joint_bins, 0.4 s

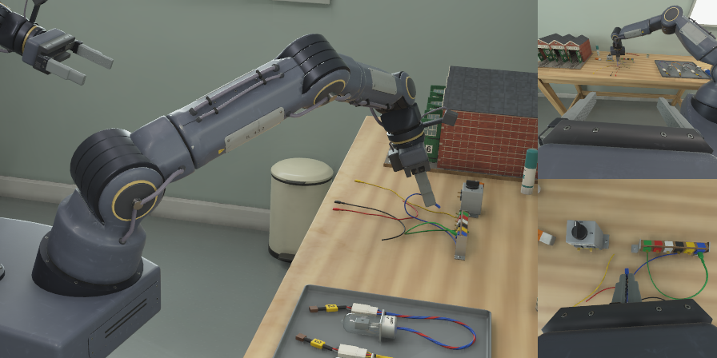R joints 31 55 20 50 120 -64 71, 618 -538 908, 11 -38 -92, -95 -30 1, 3. L joints 3 13 -6 112 58 67 56, 427 92 1122, 16 -93 -34, -99 -15 -3, 110. Torso joints 524. Camera -887 -840 1504, 86 37 -35, 40 -92 3

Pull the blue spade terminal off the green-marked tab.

131 147 141 97 141 117 88 1 128 128 128 128 128 128 128 255 128
